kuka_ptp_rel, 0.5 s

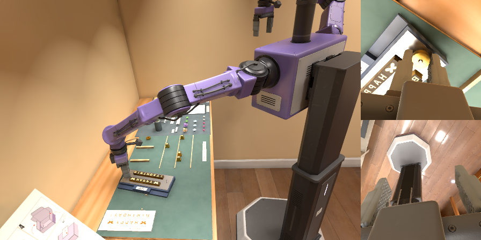R joints 152 50 65 110 -1 -127 101, 376 -196 498, 0 0 -100, 0 -100 0, 94. L joints 109 83 32 62 95 67 -156, 363 696 54, 0 0 -100, 95 -31 0, 25. Torso joints 826. Base. Camera -430 838 729, 75 -43 -50, -55 -83 -11

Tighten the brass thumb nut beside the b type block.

L: PTP_REL {A1 0.02, A2 0.03, A3 0.00, A4 0.01, A5 0.00, A6 0.02, A7 -0.48}
L: GRIP(34.9)
